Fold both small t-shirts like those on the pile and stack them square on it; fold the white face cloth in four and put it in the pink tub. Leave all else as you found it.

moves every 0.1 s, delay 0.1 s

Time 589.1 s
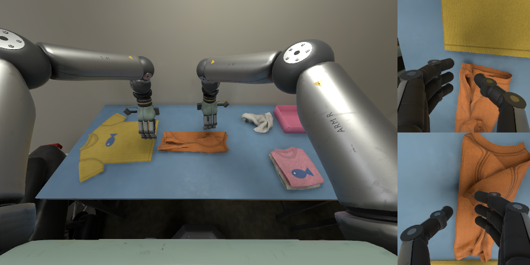C549 R509623378500600498520498402033t500474645i523525646m500525646r477525646e550525319 L438619357500596472500528596032t500526645i523476647m500476647r477476646e410519313 E500549

R498488491501488500500 L460486494506500500500
R496489490500487500500m500501500r500501500 L460487494506500500500
R493489489500487500500t500499500 L460487494506500500500
R491490488500486500500t500498500i500501500m500502500r500502500 L462488495506500501500
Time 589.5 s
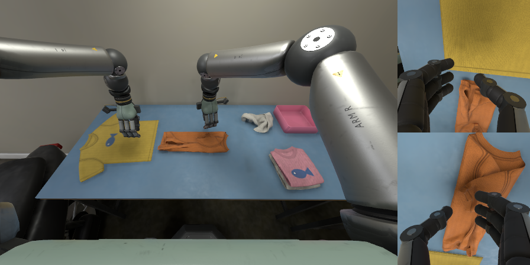C549 R508617375499600500536500407034t500473645i523526646m500525646r477525646e553520318 L421614355500598481500519598032t500526645i523476647m500476647r477476646e394515303 E500549

R490491488500486500500 L465489495506500501500
R491491488500487500500i500501500 L468490495506500500500
R491491489500487500500i500501500 L471490496506500500500e482497480
R492493490500486501500t500499500i500502500m500501500r500501500 L476491496506500501500e485497482
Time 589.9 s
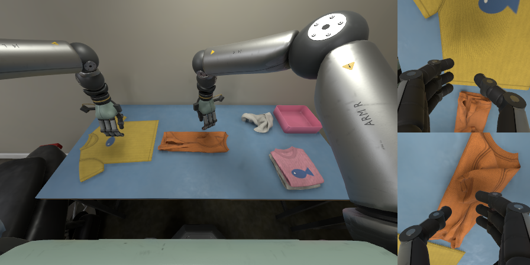C549 R503614370500600500555500416037t500471645i523526646m500527647r477527647e552515316 L404609354500600490500510600032t500526645i523476647m500476647r477476646e383513292 E500549

R494494492500486501500i500501500 L481493496506500501500e485500483
R497496495500490500500 L488496497505500500500
R499498497500495500500
L500499499
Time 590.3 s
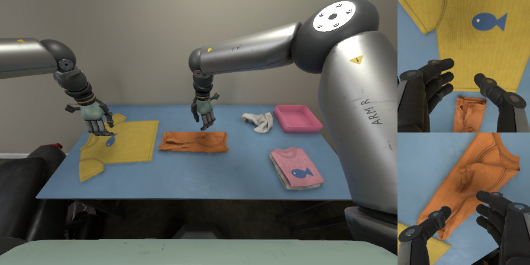C549 R500611367500600500570500428039t500471645i523528647m500528647r477528647e551512315 L395607353500600499500501600032t500526645i523476647m500476647r477476646e376513284 E500549

hold
hold
hold
hold
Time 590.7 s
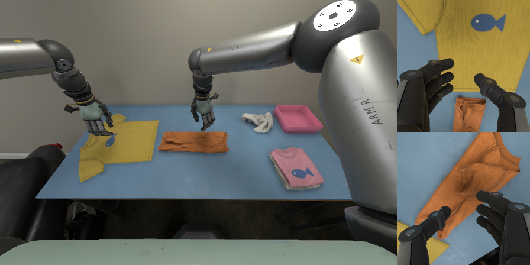C549 R500611367499600500571500429039t500471645i523528647m500528647r477528647e551512314 L395607353500600499500501600032t500526645i523476647m500476647r477476646e375513284 E500549

L501498500
hold
hold
hold
R501499499 B500501500
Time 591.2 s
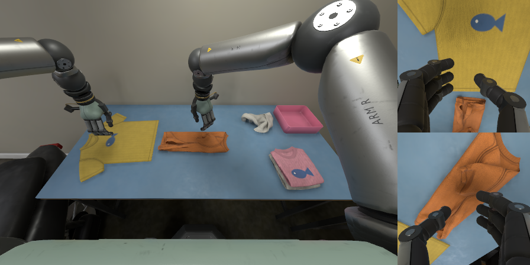C549 R500611367499600500571500429039t500471645i523528647m500528647r477528647e551512314 L395606353500600499500501600032t500526645i523476647m500476647r477476646e376513284 E500549

B503508500
B509522500
B515537499
B518546499
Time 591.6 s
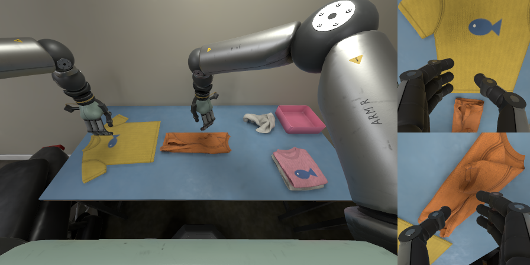C549 R499611368499600500571501429039t500471645i523528647m500528647r477528647e550512315 L394605354499600500500500600032t500526645i523476647m500476647r477476646e375513284 E500549

B519549500
R499499499 B517545501
B514536500
B509522499
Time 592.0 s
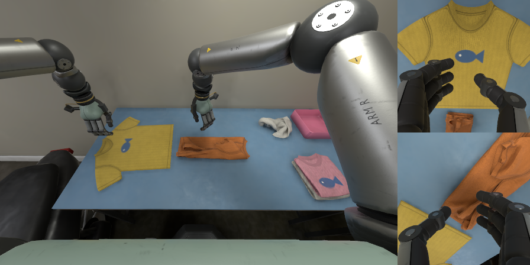C549 R501612367500600499571500429039t500471645i523528647m500528647r477528647e554512313 L396607353501600499500501600032t500526645i523476647m500476647r477476646e379513283 E500549

hold
R505499498
hold
hold
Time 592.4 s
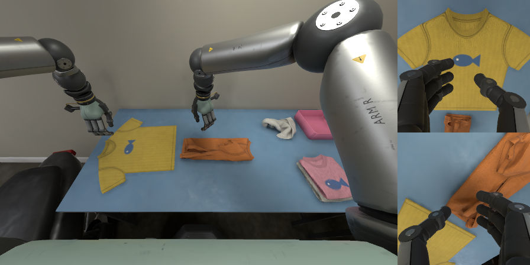C549 R501611367499600500571500429039t500471645i523528647m500528647r477528647e551512314 L396606353500600500500500600032t500526645i523476647m500476647r477476646e375513284 E500549

hold
hold
hold
hold
